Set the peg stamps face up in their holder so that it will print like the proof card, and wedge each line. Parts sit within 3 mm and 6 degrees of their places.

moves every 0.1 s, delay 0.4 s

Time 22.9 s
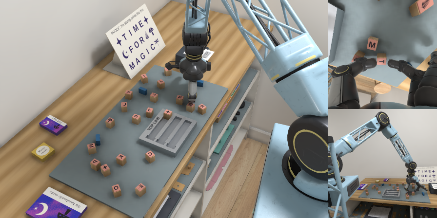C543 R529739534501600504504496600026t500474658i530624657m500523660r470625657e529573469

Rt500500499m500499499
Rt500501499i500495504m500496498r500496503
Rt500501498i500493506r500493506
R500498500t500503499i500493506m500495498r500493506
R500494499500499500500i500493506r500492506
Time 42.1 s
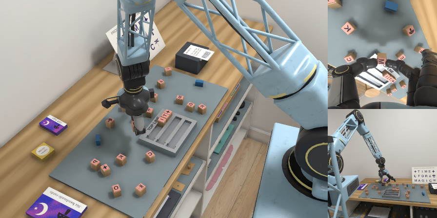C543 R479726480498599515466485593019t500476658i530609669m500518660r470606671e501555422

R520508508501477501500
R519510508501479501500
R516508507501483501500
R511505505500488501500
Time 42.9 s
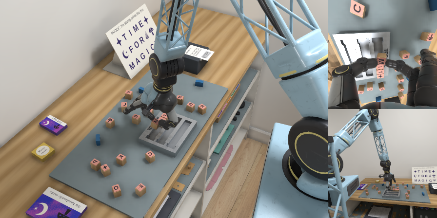C543 R495731487487598514416482551019t500476658i530607671m500518660r470606671e527553450

R501500500
hold
hold
hold
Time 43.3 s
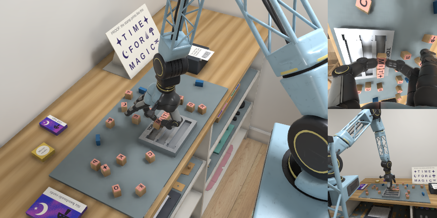C543 R497732487486598513414482547019t500476658i530607671m500518660r470606671e530553453

R500503501498501496500
R500506502497501494500
R498505502498500495500
R501502501
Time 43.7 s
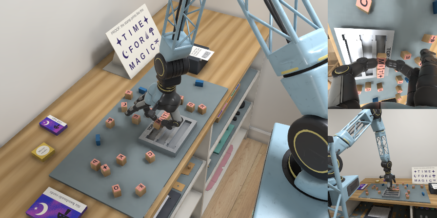C543 R497732487485598513414481547019t500476658i530607671m500518660r470606671e531553454

R503500500500500499500
R503501499500500498500
R500502500498500496500
R499503501496500493500e477507486
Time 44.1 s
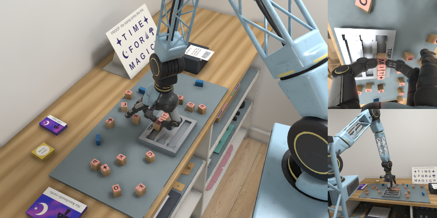C543 R497734487491599510413487548019t500476658i530607671m500518660r470606671e526555452

R497503503495500490500
R495503503495500489500
R497503503497500492500
R500503503498500497500
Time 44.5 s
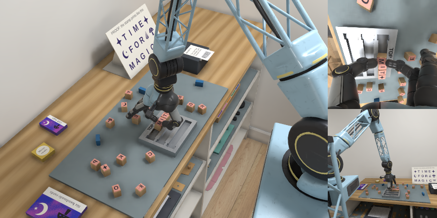C543 R497734487493599509413490548019t500476658i530606671m500518660r470606671e523556451

R502504503
R502503503499500501500
R500502501499500501500
hold
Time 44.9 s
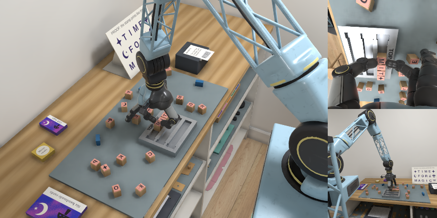C543 R496735488506600503412504548019t500476658i530606671m500518660r470606671e512560444

R500500500
hold
hold
Rt500501499m500498499
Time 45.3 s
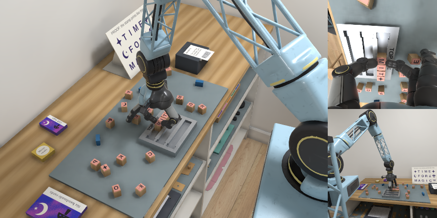C543 R497736489505600501412504548019t500476658i530606671m500518660r470606671e513561447

R500499500t500499500m500499500
R500497500m500501500
R500495500t500499500
R497493501t500498500i500501499m500503500r500501499
R492491504500500501500t500496500i500509494m500507500r500510493
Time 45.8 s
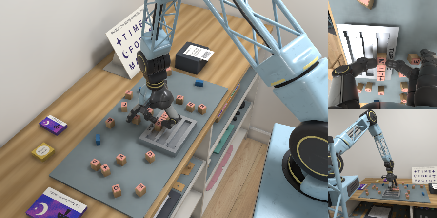C543 R497736489505600501412504548019t500476658i530606671m500518660r470606671e514561447

R480493511500499502500t500493500i500514490m500509500r500514490
R470496517500498503500t500495500i500514490m500508500r500515489
R461502522501497504500t500497500i500510492r500510492
R459506523501497504500r500506495
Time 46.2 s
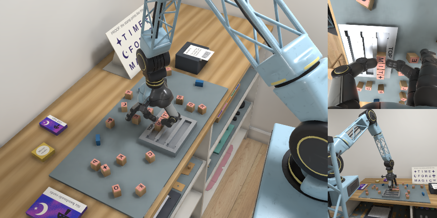C543 R496734490505600501412504548022t500475658i530607670m500519660r470606671e514560446

R468506518501498504500i500503498
R479505511i500502498r500502498
R491502505
Rt500501500
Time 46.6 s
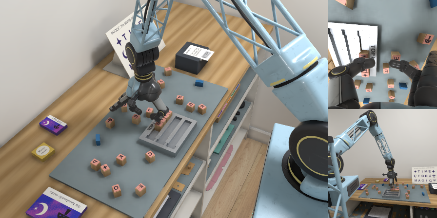C543 R483733497501600502411500545035t500469658i530623659m500528660r470622659e513562447

R500500500
hold
hold
R500506501500499501500t500503500m500497500
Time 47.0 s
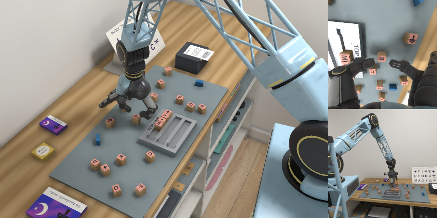C543 R476735501498600502410497544036t500469658i530624657m500528660r470624657e511567450

R501512501501498501500t500505500m500495500
R501513501
R500509500m500495500
R500505500t500503500m500495500
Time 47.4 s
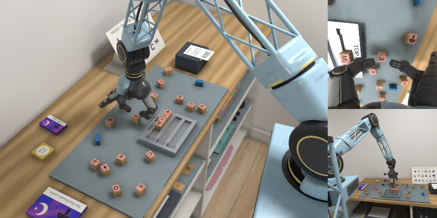C543 R476735501498600502410497544035t500470658i530624657m500528660r470624657e511567450

Rm500495500
Rt500503500m500495500
Rt500500499m500495500
Ri500499500m500498499r500500501
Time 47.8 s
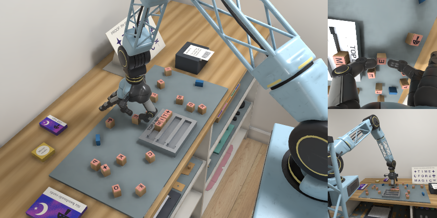C543 R476740501497600503410496543025t500474658i530624657m500523660r470624657e511570452

Rt500501499i500494505m500497498r500496504
Ri500493506r500493506
Rt500504499i500493506m500497498r500493506
R500497500i500492506m500497499r500492506
R500493499t500503499i500492506r500492506
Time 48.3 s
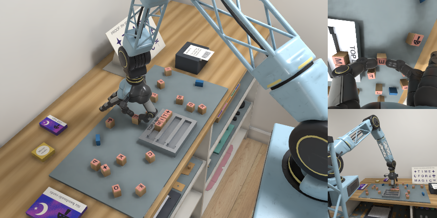C543 R476740501497600503410496543020t500475658i530624657m500518660r470625657e510570452

R502485497i500492505r500492505
R506480494500501501500i500493504r500493504
R513475487502501503500i500495503m500496498r500494503
R522476478503502504500
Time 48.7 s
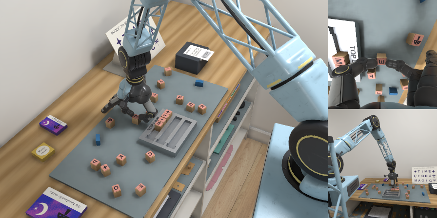C543 R476740501497600503410496543019t500476658i530616664m500518660r470617663e511570452

R530480469504503505500
R534487465505503506500
R530494468505502506500
R523498476503502504500
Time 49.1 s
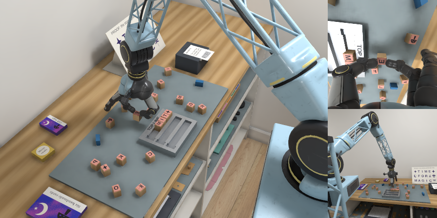C543 R478733499495600504410494543019t500476658i530607670m500518660r470608669e514563449

R513502485501501502500
R506505493
R502510498500500500500
R500513499
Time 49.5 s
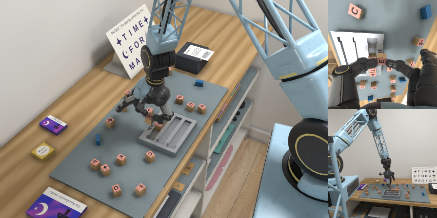C543 R490727486487599512413483546019t500476658i530606670m500518660r470606670e526550446

R499511500
R500507500
R500503500
hold
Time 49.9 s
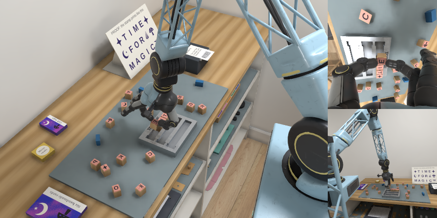C543 R494728482485598513413481546019t500476658i530606670m500518660r470606670e529550448

hold
hold
R501503502499500499500
R501506503498501498500
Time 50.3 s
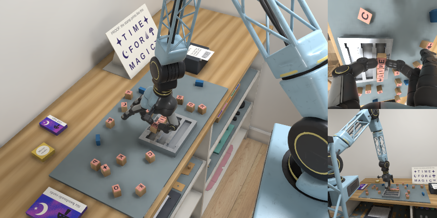C543 R494732482486598513413481546019t500476658i530606670m500518660r470606670e527553450

R501506503
hold
R503500499500500499500
R503500499
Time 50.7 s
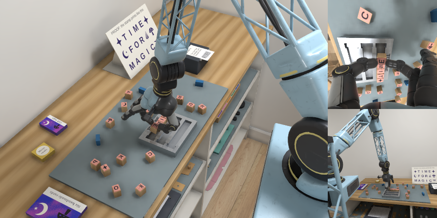C543 R494733483486598512413482547019t500476658i530606670m500518660r470606670e527553450

R501502500498500496500
R499503501496500493500
R497503502495500490500
R496503503495500490500e466511479
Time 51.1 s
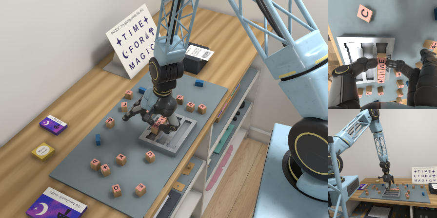C543 R495734483488599511413484547019t500476658i530606670m500518660r470606670e525555451

R498503504496500493500
R499503503
R501503503
R501503502499500500500
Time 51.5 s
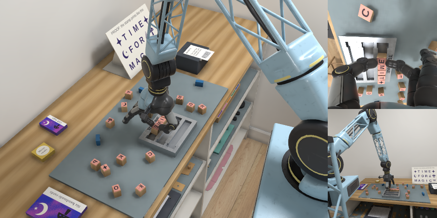C543 R494735483498600506412495548019t500476658i530606671m500518660r470606670e518557446

R501502501
hold
R500500500500500501500
hold
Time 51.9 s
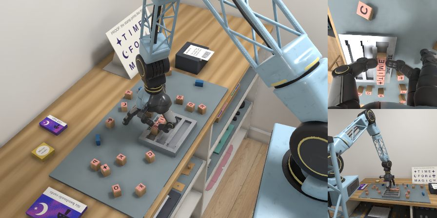C543 R494736485502600503412500548019t500476658i530606671m500518660r470606670e512559444

hold
hold
Ri500499500m500497499r500499501
Rt500501500m500499500r500500501
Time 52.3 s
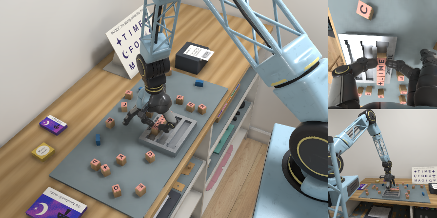C543 R494736485501600502412500548019t500476658i530606671m500518660r470606670e513560445

R500498500t500499500i500501500m500501500r500500499
R500496499i500501500r500500499
R498492497500498500500t500498500
R495490493500495500500i500501499m500502500r500502499
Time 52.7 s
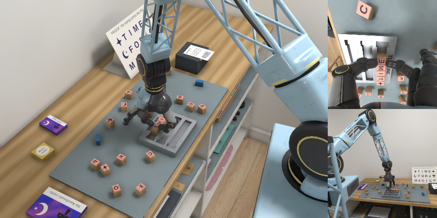C543 R494736485501600502412500548019t500476658i530605671m500518660r470606670e514560445

R486490485500489500500t500495500i500509494m500507500r500508496
R477494475500483500500t500496500i500514490r500510494
R467497465500476501500t500498500i500514490r500511493
R461499458500470501500i500510492r500510492
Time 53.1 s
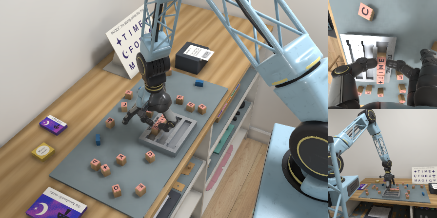C543 R494734484501600502412500547021t500475658i530606671m500519660r470606670e514559444

R459499456500467501500r500509493
R458500454499467501500i500503497
R458501454499468501500
R459503456499468501500r500501499
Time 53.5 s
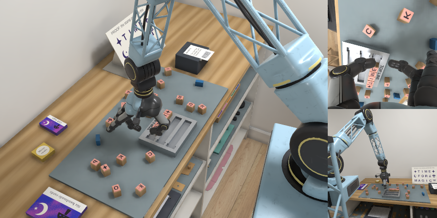C543 R484732473500600502402499521030t500472658i530620661m500525660r470617663e512556439

R462505459499470501500
R467507464499475501500
R476506475499482501500
R485504484499489501500
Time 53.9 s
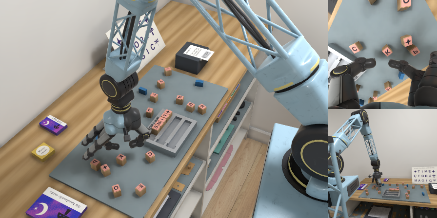C543 R467732455498600501403499475031t500472658i530624657m500525660r470624657e506556430

R494501493499495500500
hold
hold
R500500500
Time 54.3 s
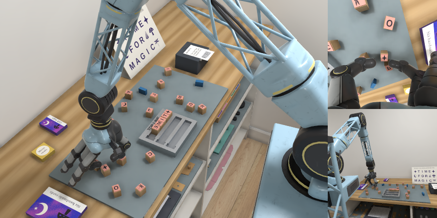C543 R455735442498600499416498446031t500472658i530624657m500525660r470624657e500559425

hold
R500504501500500501500t500504500m500497500
R500510502500499501500t500505500m500495500
R500514503500499501500
R500512502t500504500m500495500
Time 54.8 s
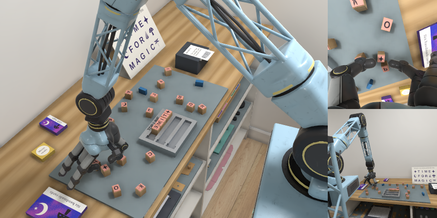C543 R454735441498600499418497443031t500472658i530624657m500525660r470624657e499560426

R501507501t500503500m500495500
R501503500t500503500
Rt500503500m500495500
Rt500499500m500499500
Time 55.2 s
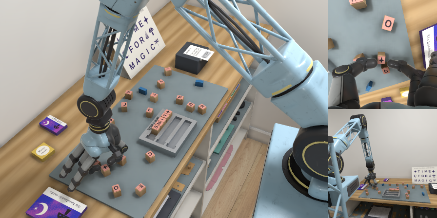C543 R454738441497600498418497443023t500476658i530624657m500522660r470624657e498562427

Rt500500499i500499501m500498499r500498502
Rt500501498i500494505m500497498r500494505
Rt500503498i500493506m500496498r500493506
Rt500503499i500492506r500492506
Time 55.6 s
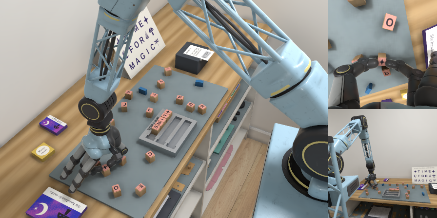C543 R454740441497600499418496443016t500478658i530624657m500517660r470624657e497564428

R500499500i500492506r500492506
R501497500i500492506r500492506
R504494499i500493505r500492505
R511491497i500493505r500493505
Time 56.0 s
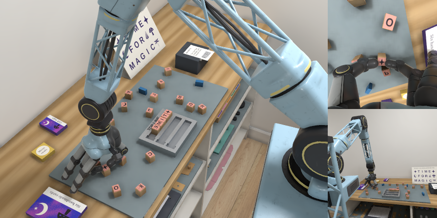C543 R454740441497600499418496443015t500478657i530619662m500516659r470619662e497564428

R516492496
R520495496
R518500496500500499500
R512505497
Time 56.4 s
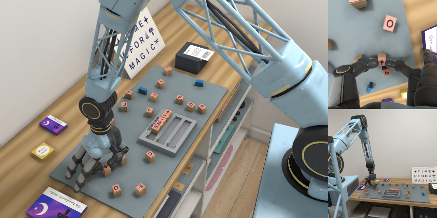C543 R455739441497600499418496443015t500478657i530610668m500517659r470609669e498563428

R504507498
R501507499
hold
hold
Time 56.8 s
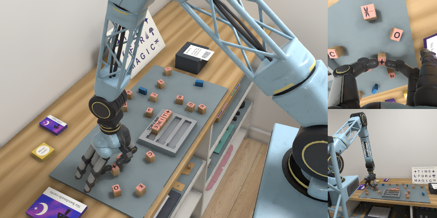C543 R462737440497600499418497443015t500478658i530606671m500517659r470606671e501559427

R500500500
hold
hold
Rt500501500m500498500
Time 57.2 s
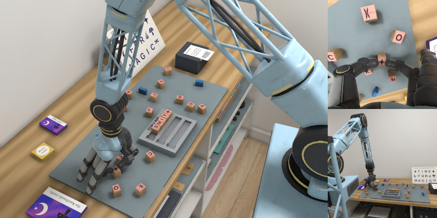C543 R463739439497600499418497443015t500478658i530606671m500517659r470606671e500561428

R500499500t500500499m500499500
R500496500t500499500m500501500
R500492500
R501487500500502500500t500498500m500502500
R501484500500506500500t500495500i500509494m500506500r500509494
R500485500500515500500t500492500i500513490m500509500r500513490
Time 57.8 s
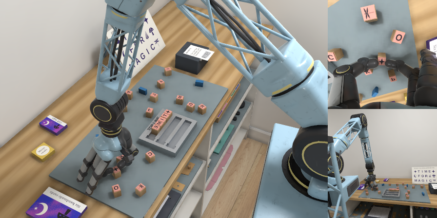C543 R463739439497600499418497443015t500478658i530606671m500516660r470606671e499561428

R499490500500525500500i500514490m500509500r500513490
R500495500500535500500i500510492r500511492
R500498501500542500500i500506495r500507494
R500500501500546500500i500503498e487500475
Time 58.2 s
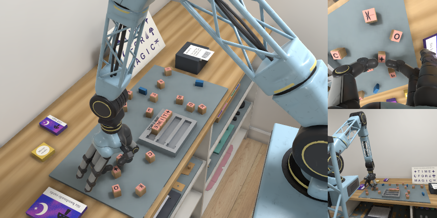C543 R463735439497600499416497446019t500476657i530608670m500519660r470608670e502557426

R500501500500546500500i500505496m500501500r500502498
R500501500500546500500t500500501i500504496
R501502500500546499500r500501499
R500505501500542499500i500501499
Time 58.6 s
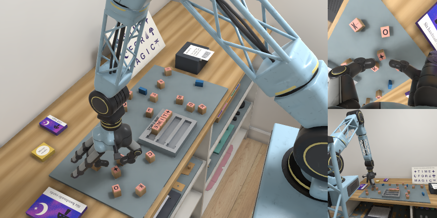C543 R463732439497600500401497488034t500470657i530621660m500527660r470622659e501555420

R499507500501535500500i500504496
R500506500501525500500i500504496
R501504500501516500500
R500502500500508500500
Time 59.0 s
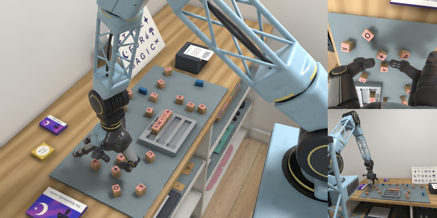C543 R463732440497600502414497552035t500470658i530622659m500528660r470624657e496555410

Ri500503497
Ri500503497
hold
hold
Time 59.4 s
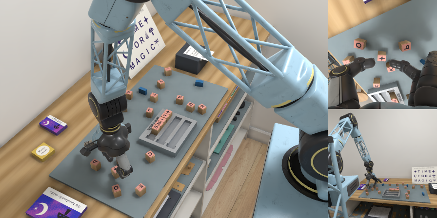C543 R463735440499600503441496581035t500470658i530622659m500528660r470624657e492558405

R501506501500499500500t500504500m500497500
R501511501501498500500t500505500m500495500
R501513501
R501510500t500504500m500495500
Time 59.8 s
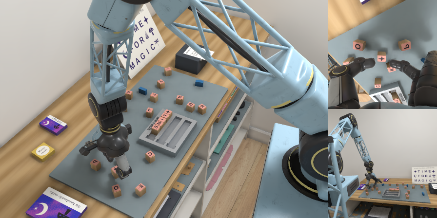C543 R463735440499600503443497582035t500470658i530621660m500528660r470624657e491558405

R501505500m500495500
Rt500503500m500495500
Rt500503499m500495500
Rt500504499m500495500
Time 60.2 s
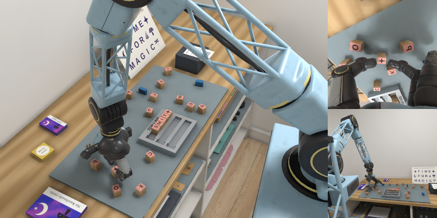C543 R463739440499600504441496581027t500474658i530621660m500524660r470624657e490561406

Rt500500499m500499499r500500501
Rt500501499i500501499m500497498r500497503
Ri500498502r500493506
Rt500503499i500496503m500496499r500493506
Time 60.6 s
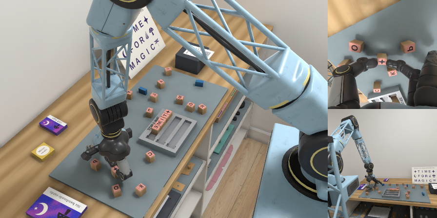C543 R463740440499600504441496581020t500476658i530621660m500519660r470624657e489562407

R500497500i500496503r500492506
R500493500r500492506
R502486502500499500500i500495504m500495498r500492506
R505480506500498500500i500495504r500492505
